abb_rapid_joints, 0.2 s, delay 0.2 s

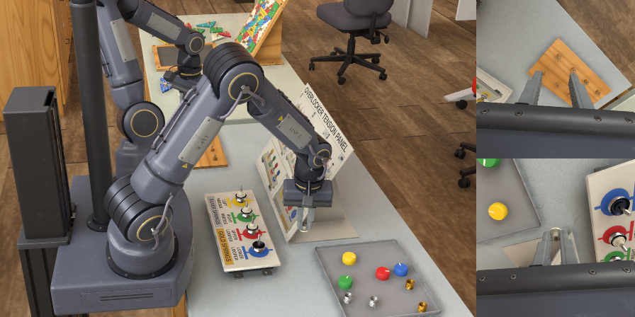R joints -28 39 -13 105 -6 39 -59, 445 -59 964, 2 14 -99, -99 15 0, 12. L joints 12 -15 -30 127 -27 56 13, 201 420 1042, 0 0 -100, -66 76 0, 39. Torso joints 578. Base. Camera 118 -1280 1839, 12 87 -49, 99 -12 1
T_ROB_R: MoveAbsJ [-27.8,39.2,-12.7,104.6,-6.4,39.4,-58.9], vmax, fine, tool0;
T_ROB_R: g_MoveTo 11.9;
T_ROB_L: MoveAbsJ [11.9,-15.1,-29.9,126.6,-27.4,55.9,12.5], vmax, fine, tool0;
T_ROB_L: g_MoveTo 39.1;
Set_torso [577.7];
Set_base [0.0,0.0,0.0];

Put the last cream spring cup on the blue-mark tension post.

T_ROB_R: MoveAbsJ [-39.2,30.3,-18.5,123.5,-6.1,30.4,-46.6], vmax, fine, tool0;
T_ROB_R: g_MoveTo 6.7;
T_ROB_L: MoveAbsJ [11.9,-15.2,-29.9,126.5,-27.4,56.0,12.6], vmax, fine, tool0;
